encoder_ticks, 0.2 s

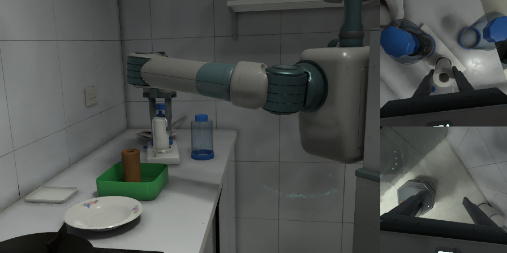R joints 67 75 -45 140 -76 108 -115, 365 -374 159, 0 0 -100, 0 -100 0, 128. L joints 98 31 -95 72 96 -91 158, 729 228 135, 0 0 -100, -90 -44 0, 57. Torso joints 621. Base. Camera -621 963 459, 82 -53 -21, -55 -84 -4
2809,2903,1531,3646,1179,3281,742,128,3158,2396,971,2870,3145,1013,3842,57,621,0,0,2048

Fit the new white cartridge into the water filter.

2810,2901,1531,3644,1180,3283,742,128,3140,2397,967,2873,3137,1028,3842,47,621,0,0,2048
